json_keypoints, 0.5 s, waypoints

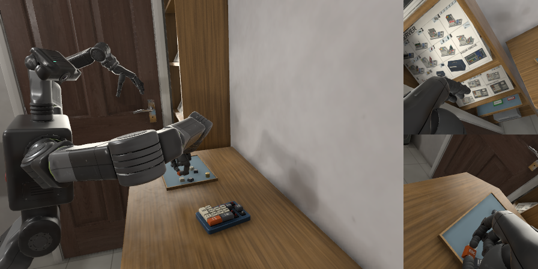R 435 -202 60, 0 0 -100, -11 99 0, 6, tips 18 32 107, 18 60 108, 6 45 63, -10 42 57, -22 41 51. L 407 274 310, 0 0 -100, -100 0 0, 96, tips 15 12 123, 21 -106 124, 4 -106 125, -13 -107 122, -28 -104 102. Base. Camera 118 -959 451, 46 84 -29, 87 -49 -5
{"right": {"points": [435.3, -202.6, 180.0, 436.6, -215.1, 60.0, 433.9, -189.7, 60.0], "thumb": [18.1, 32.0, 106.7], "index": [18.3, 60.4, 107.8], "middle": [6.2, 44.7, 62.9], "ring": [-10.0, 41.6, 56.5], "little": [-21.7, 41.2, 51.1]}, "left": {"points": [406.7, 273.9, 430.0, 348.5, 273.6, 310.1, 464.5, 273.7, 309.9], "thumb": [15.0, 12.0, 123.1], "index": [21.1, -105.6, 124.2], "middle": [4.0, -106.2, 125.3], "ring": [-12.6, -106.9, 121.5], "little": [-28.2, -104.4, 102.2]}, "base": [0.0, 0.0, 0.000]}

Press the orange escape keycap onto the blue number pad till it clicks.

{"right": {"points": [467.3, -290.9, 181.1, 461.8, -298.9, 61.1, 473.7, -282.8, 61.1], "thumb": [19.0, 43.0, 101.3], "index": [20.1, 50.4, 102.6], "middle": [6.2, 44.3, 63.1], "ring": [-10.0, 43.6, 55.6], "little": [-21.7, 42.1, 51.2]}, "left": {"points": [406.3, 273.3, 430.0, 348.3, 273.0, 310.1, 464.3, 273.2, 310.0]}, "base": [-0.2, -0.1, 0.000]}
